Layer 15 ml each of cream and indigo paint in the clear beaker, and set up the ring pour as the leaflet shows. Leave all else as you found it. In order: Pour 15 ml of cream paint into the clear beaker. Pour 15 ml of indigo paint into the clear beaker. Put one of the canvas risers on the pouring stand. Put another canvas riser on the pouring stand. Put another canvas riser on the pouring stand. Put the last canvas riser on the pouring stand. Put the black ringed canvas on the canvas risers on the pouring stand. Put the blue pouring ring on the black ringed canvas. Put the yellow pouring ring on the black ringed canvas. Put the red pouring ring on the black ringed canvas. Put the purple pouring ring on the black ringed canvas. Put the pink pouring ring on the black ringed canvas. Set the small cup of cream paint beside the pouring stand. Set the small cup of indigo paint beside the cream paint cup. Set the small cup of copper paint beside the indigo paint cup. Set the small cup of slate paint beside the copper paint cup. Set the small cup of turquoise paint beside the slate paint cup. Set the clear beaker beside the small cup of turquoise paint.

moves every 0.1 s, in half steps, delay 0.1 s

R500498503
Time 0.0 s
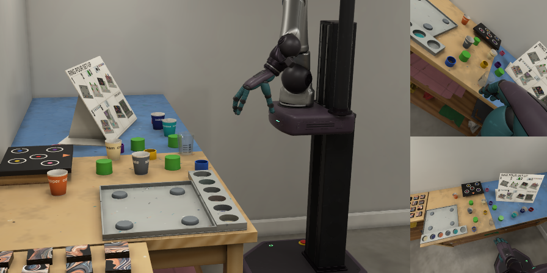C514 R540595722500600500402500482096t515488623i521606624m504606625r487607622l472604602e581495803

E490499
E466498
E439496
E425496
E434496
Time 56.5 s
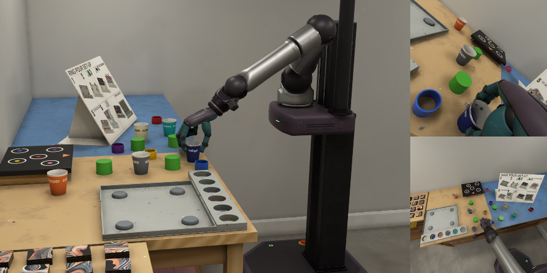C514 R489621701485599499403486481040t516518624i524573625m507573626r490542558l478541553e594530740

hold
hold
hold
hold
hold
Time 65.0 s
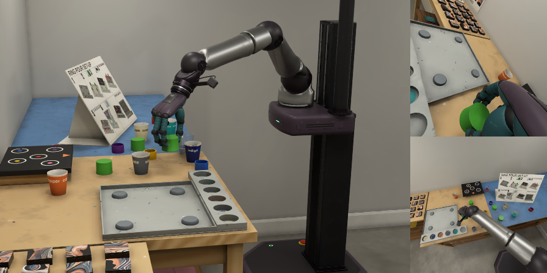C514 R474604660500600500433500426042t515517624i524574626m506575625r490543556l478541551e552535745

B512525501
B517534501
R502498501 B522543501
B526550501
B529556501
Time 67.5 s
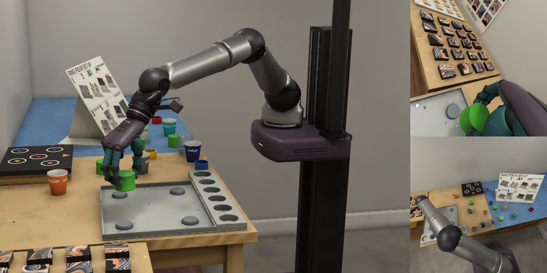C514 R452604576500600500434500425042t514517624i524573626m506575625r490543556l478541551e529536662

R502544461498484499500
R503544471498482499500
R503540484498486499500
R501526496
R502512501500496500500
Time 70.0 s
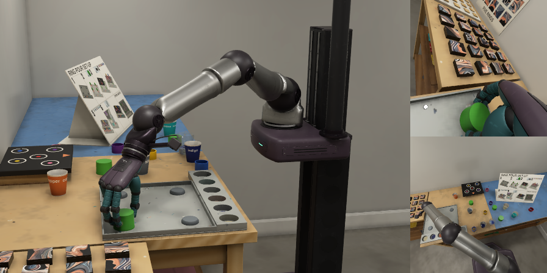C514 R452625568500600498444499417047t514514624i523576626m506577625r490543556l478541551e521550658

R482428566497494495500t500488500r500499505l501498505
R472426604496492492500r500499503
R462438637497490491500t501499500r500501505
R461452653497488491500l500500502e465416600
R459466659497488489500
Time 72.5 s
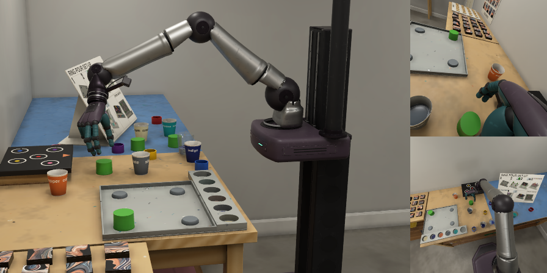C514 R423612672524597492467500406078t515500625i524593626m506594625r490540566l479539559e495527721

R502558501t500502500i500498500m500495500
R502552501t500499500i500500499m501500500
R502540501t500504500i500497500m500499500l500500499
R502522501t500502500i500499500m500497500l500501500
Rt500504500i500497501
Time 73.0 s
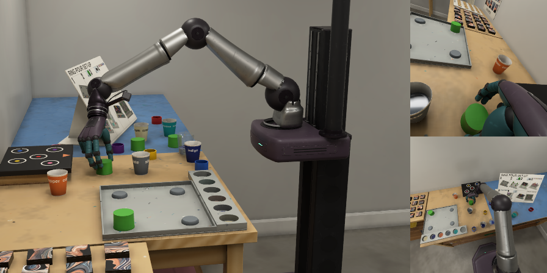C514 R423623672525597492468500405063t515508625i523584625m506587625r490540566l479539559e491532721

Rt499500500i500501500m500498500l500500501
hold
Rt500499500
Rt500503500i500495500m500495500
Ri500495500
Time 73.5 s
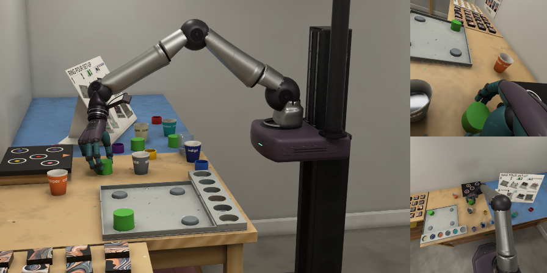C514 R423625672525597492468500405059t515510625i524584625m506584625r490540566l479539560e491533721

Rt500504500i500495500m500495500
Rt500504500i500495500m500495500
Rt500504500i500495500m500495500
Rt500504500i500495500m500495500
Rt500499500i500495500m500499500
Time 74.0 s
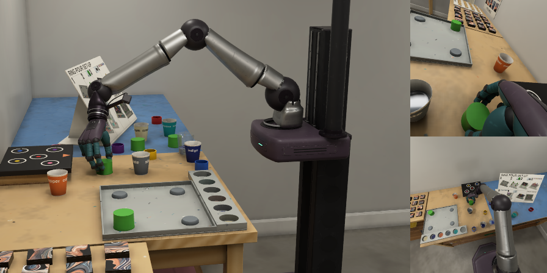C514 R423625672524597492468500405046t515515625i523576626m506576626r490540566l479539560e491533721

Rt500501500i500499500m500499500
Rt500508499i500498500m500497499r500500499l500500499
Rt501515498i500496499m500494498r500500497l501500497
R502496501t501516497i499494498m500493497
R508476494i499493499m500493498r500500497l501500497
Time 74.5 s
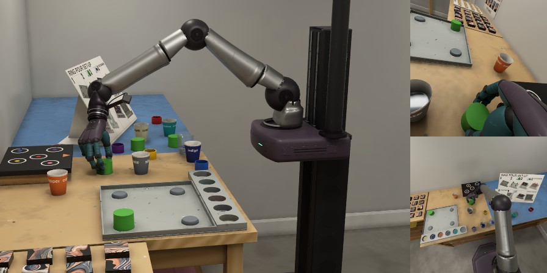C514 R423625672524597492468500405043t515516625i524574626m506575625r490540565l479539559e491533721

R517454480500502500500t501515497i499491498m500491498r500500497l501500497
R539438447i499491499
R562440415r500500497l500500498
R581454387e551450451
R589470375r500501497l500500498e548458446
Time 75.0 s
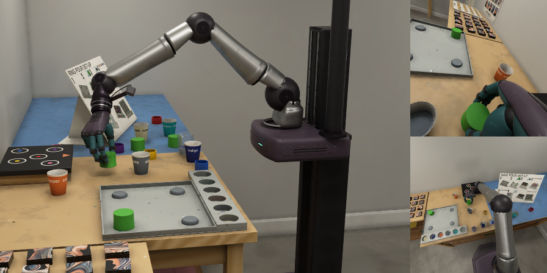C514 R429617664524597492467500406042t515516624i524573625m506574625r490540560l479539554e497526718

R593482370e545468443
R595490370e542476446
R595492368i499493498r499501499l500501499e540482445
R595492368e539486443
R595492368e537490440
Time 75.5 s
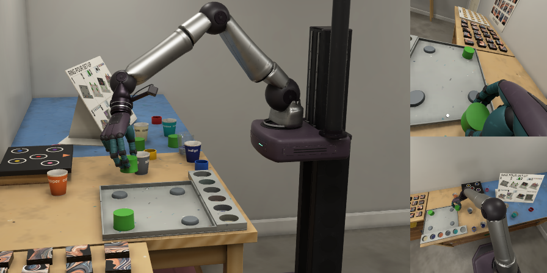C514 R448613636525597492467500406042t515516624i524573625m506574625r490541557l479540552e507519706

R595492370i499493499r500501499l500501499e538496438
R595490370e539500437
R595490370e540506433
R595492368e541510429
R595496370e542518425
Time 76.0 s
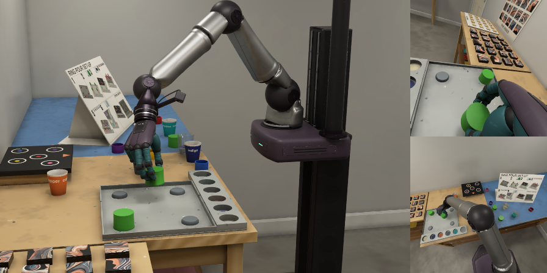C514 R469611607525597492467501406042t515516624i524573625m506574625r490542556l478541551e515518693

R591500375e540524425
R584508384e538528426
R566516409e528530437
R546522439e517528453
R524518470e508520475
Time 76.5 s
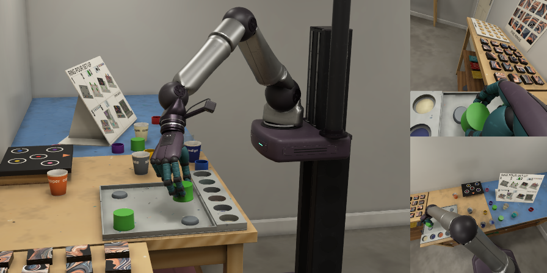C514 R487612580525597492467501405042t515516624i524573625m506574625r490542556l478541551e524522677

Re502510488
hold
R501498503498500499500
hold
R501498503
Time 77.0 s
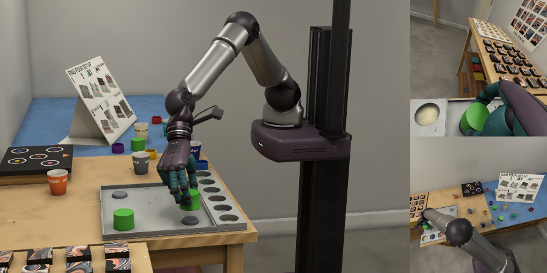C514 R490615576525597492467500406042t515516624i524573625m506574625r490542556l478541551e525524674

R504500501
R504510501499500502500
R504522499
R502532501
R502534501501500504500
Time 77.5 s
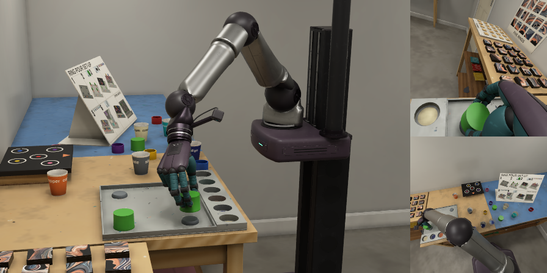C514 R490617576524597491467500406042t515516624i524573625m506574625r490542556l478541551e524525674

R501530503
R503528503
R501522503
R499516502
R499508502
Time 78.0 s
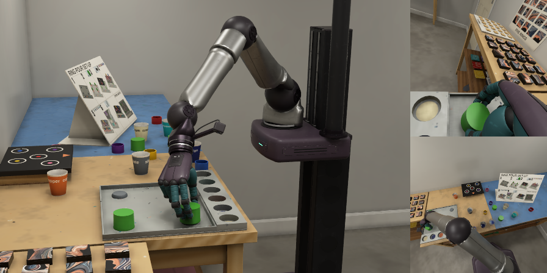C514 R490624576522597492467500406042t515516624i524573625m506574625r490542556l478541551e523528672

hold
R501502503
hold
hold
Rt500508499i500496499m500496499
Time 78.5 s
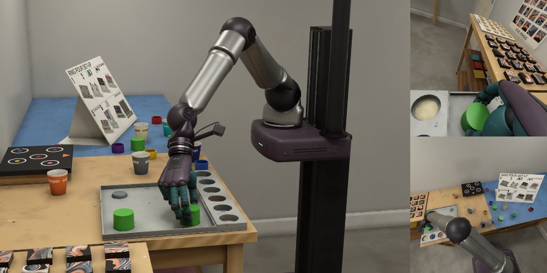C514 R490625576522597492467499406042t515516624i524573625m506574625r490542556l478541551e522528672

R501500503t500501500i500500501m500499500
Rt500498500i500502500m500502500
R501496504t500496500i500504500m500504500
R499476516t500490500i500512499m500512500r500499502l500499501
R492450533500498500500t500483500i500520500m500519500r500497503l501498503
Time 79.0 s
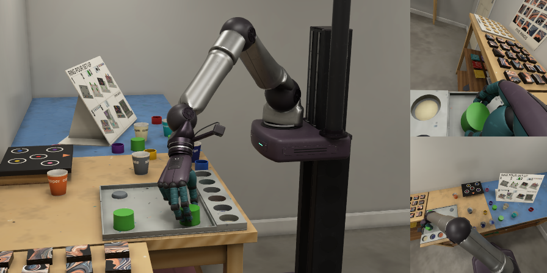C514 R490625576522597492467500406047t515514624i524575625m506576625r490542556l478541551e522528672

R481430569499496502500t500488500i500516500m500515500r500499506l501499505
R469426606501494504500r500500504
R462434637500494506500r500499503l500500502e504430595
R458442650502492507500r500500502l500500502e507434599
R458454657503492505500r500500502
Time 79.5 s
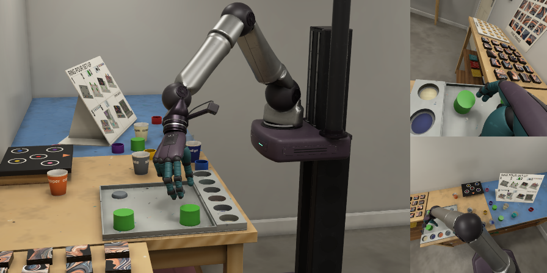C514 R485612591520598492470499405081t515499624i524595625m506594625r490540562l479540556e523517686

R455460660503492505500r500500502l500500502
R453468664503492505500r500500502l500500502
R453472664502492507500r500500502
R454478662502492507500
R453482664502492507500e515478565
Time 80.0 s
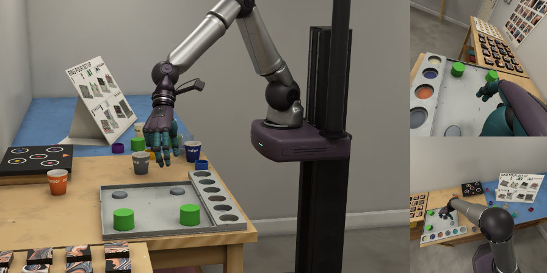C514 R475604626516599494475498403081t515499624i524595625m506595625r490540565l478539559e524506707

R452488663503492505500
R452494663503492505500
R453500664503492505500
R453504665502492507500
R453508664502492507500
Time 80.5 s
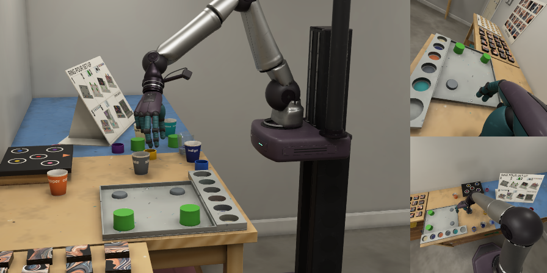C514 R464602661511599496481498402081t515499624i524595625m506595625r490540566l478539559e527502721

R453514664502492507500
R454520662502492507500
R454524662502492507500e464520541
R454526662502492507500
R455528660503492505500
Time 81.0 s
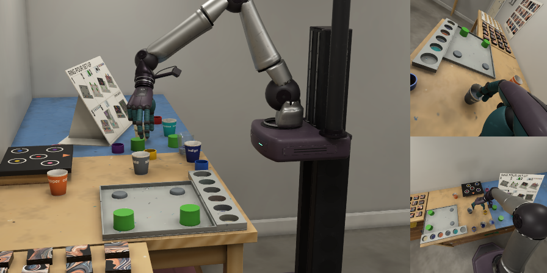C514 R454605696506600498487498401081t515499624i524595625m506595625r490540566l478539559e523504731

R455528658503492505500
R458526650503494505500
R465522625503494505500
R475516595503496505500
R485508554
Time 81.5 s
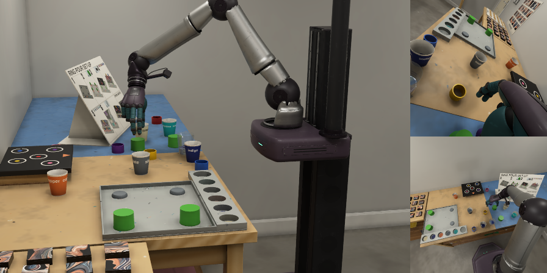C514 R444611729502600499492499400081t515499624i524595625m506595625r490540566l478539559e513511743

R495502524
hold
hold
hold
hold
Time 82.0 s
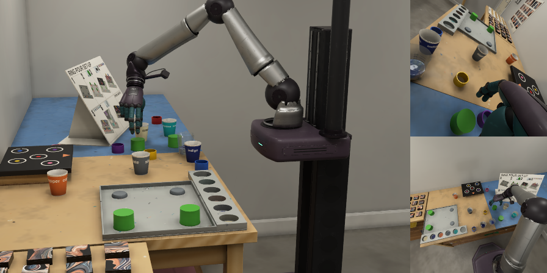C514 R442612736501600500493500400081t515499624i524595625m506595625r490540566l478539559e511514745

hold
R503500497
hold
hold
hold
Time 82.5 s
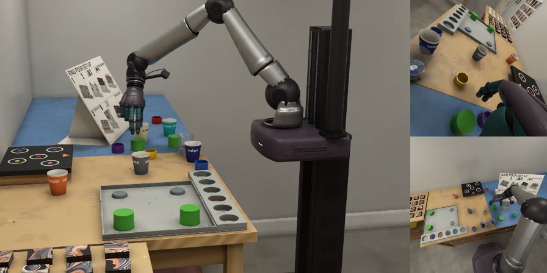C514 R442613736501600500493500400081t515499624i524595625m506595625r490540566l478539559e511513745

hold
R501516503t500511500i500489500m500490500
R501534503t500505500i500498500m500498500
R501552503t500503500i500497500m500497500
R502556501499500502500t499504500i500496500m500495500e474522504
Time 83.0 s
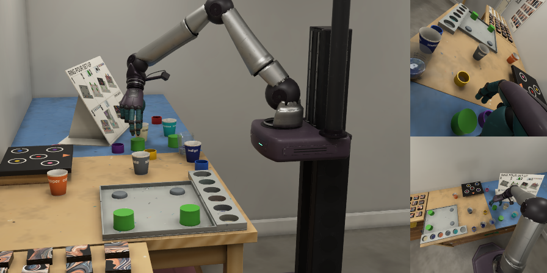C514 R442615736501600500493500400068t516505624i524588626m506589625r490540566l478539559e510514746

R502550501t500505500i499496500m500496500r500500499
R502538501t500504500i500497500m500496500r500501500
R502522501t500504500i500498500m500498500
Rt500509500i500495500m500495499r500500498l501500498
Rt500502500i500499500m500498500r500499500l501500500
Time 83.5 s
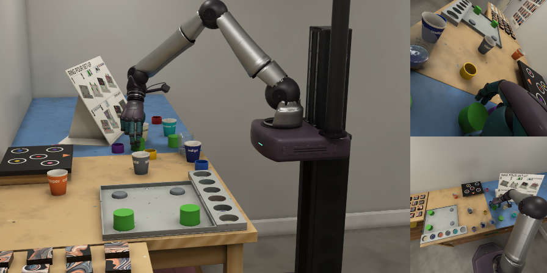C514 R442625736500600500493500400061t515509624i524586626m506585625r490540566l478539559e506518747

Rt500497500m500501500r500500501
hold
Rt500504500i500495500m500495500
Rt500505500i500496500m500495500
Ri500495500m500495500
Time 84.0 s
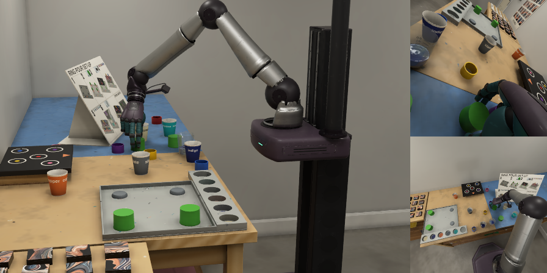C514 R442625736500600500493500400056t515511625i524583626m506583625r490540566l479539559e506518747

Rt500504500i500495500m500495500
Rt500504500i500495500m500495500
Rt500504500i500494500m500495500
Rt500499500i500497500m500501500
Rt500506499m500498499r500500499
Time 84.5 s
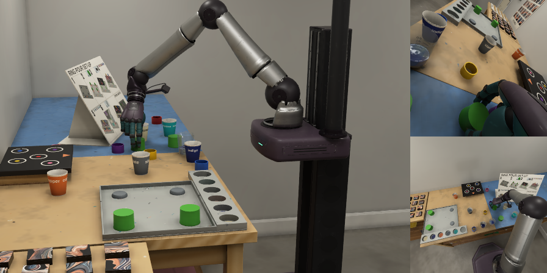C514 R442625736500600500493500400045t515516625i524576626m506576625r490540566l479539559e506518747

Rt501512498i499496499m500495499r500500497l500500498
Rt501516497i499494498m500493498
R503496499i499493498r500500497l500500497
R505474489t501515498i499492499m500492498r500500497
R510450474r500500497l501500498
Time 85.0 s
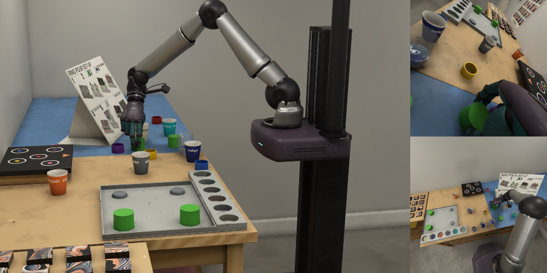C514 R442625736500600500493500400042t515518624i524575625m506575625r490540564l479540557e506518747

R521426439r500500497l501501498
R535416406
R547420376r500500497l500500498
R552432361501500498500
R554446353r500501498l500500498
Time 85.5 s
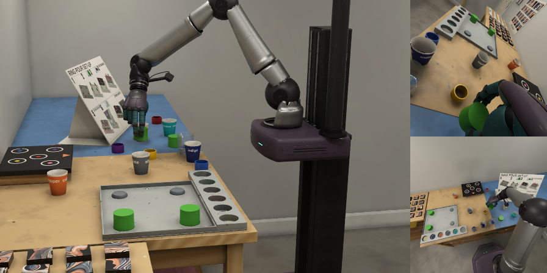C514 R446611722500600500493500400042t515518625i524575626m506575625r491540559l479540554e516509740

R555454350
R558464346
R559474344r499501499l500501499
R557486344e533486454
R557496344
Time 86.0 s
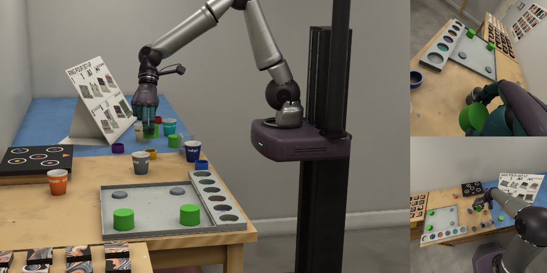C514 R457602692500600500493501400042t515518625i524575626m506575625r491541557l479540552e528501729

R559506344r500501499
R559516344
R558526348
R557534350
R553540355
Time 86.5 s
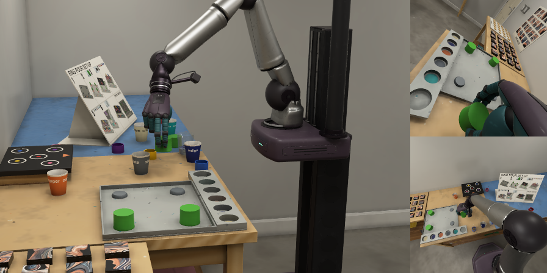C514 R470604655501600501493501400042t515518625i524575626m506575625r490542556l478541551e530501719

R550544367
R538546397
R528542431
R514528467
hold
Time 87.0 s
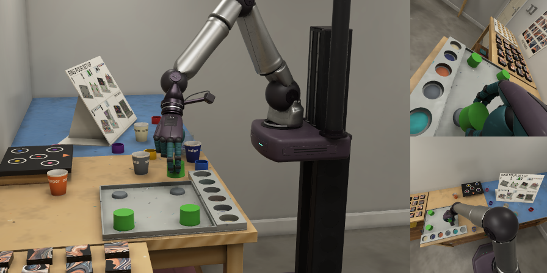C514 R480614628501600501493501400042t515518625i524575626m506575625r490542556l478541551e524506707

hold
hold
hold
hold
hold
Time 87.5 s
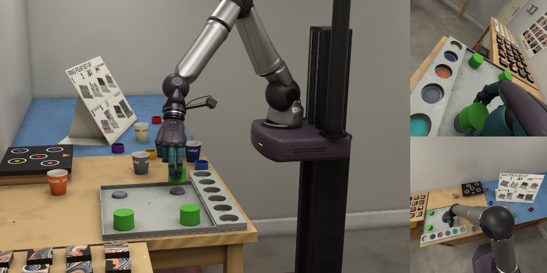C514 R481615626500600500493500400042t515518625i524575626m506575625r490542556l478541551e523507706

R501498504
hold
R501498504
hold
hold
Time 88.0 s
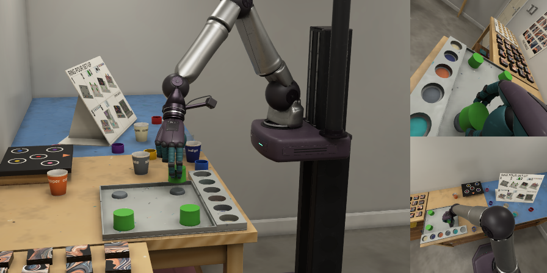C514 R480615626500600500493500400042t515518625i524575626m506575625r490542556l478541551e523507706

R501510503
R501522503
R501532503
R499532502
R501530503499500502500e483514493
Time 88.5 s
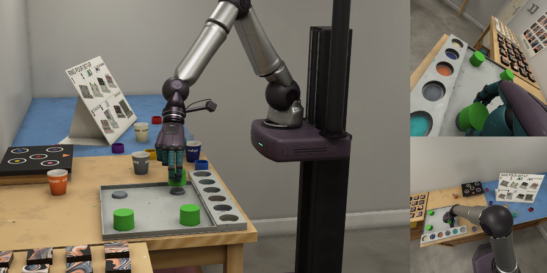C514 R480619627500600500493500400042t515518625i524575626m506575625r490542556l478541551e521509706

R501524503e485512493
R501520503e487510494
R502514501e489508496
Re492506498
R501502503t500515497r500501500l500501500
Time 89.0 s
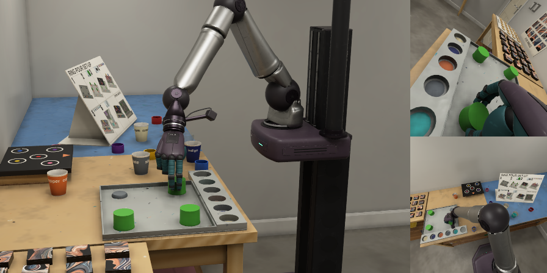C514 R480624627500600500493500400042t515518625i524575626m506575625r490542556l478541551e517511705

R501502503
hold
hold
R501500503t500508499i500496499m500496499
Rt500500501i500500501m500500501
